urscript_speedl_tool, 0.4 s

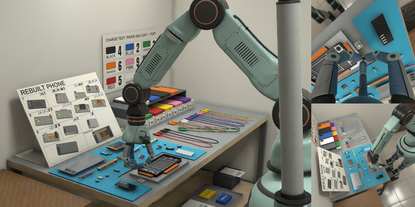R -58 576 1297, -1 99 -12, -99 1 14, 10, tips 0 -13 133, 12 6 133, -12 7 132. Base. Camera 614, 0 26 96, 100 -1 0

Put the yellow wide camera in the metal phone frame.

speedl(in_tool([-0.054, -0.109, 0.009, 0.03, 0.19, -0.16]), a=5)
rq_move(255)
set_thumb([0.000, 0.000, 0.000])
set_index([0.000, 0.000, 0.000])
set_middle([0.000, 0.000, 0.000])
set_base([0.000, 0.000, 0.000])
